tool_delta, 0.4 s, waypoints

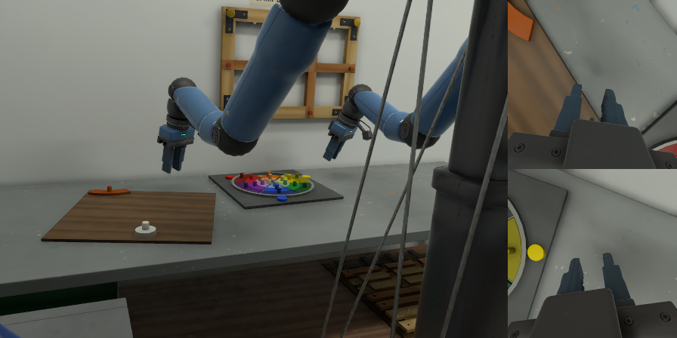R 273 329 1466, -31 92 23, 60 0 80, 28. L -222 331 1243, -16 98 12, 60 0 80, 28. Base. Camera 409, 1 26 97, 100 -4 0

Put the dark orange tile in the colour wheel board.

R500500500 L586363518504500478500 B500500500
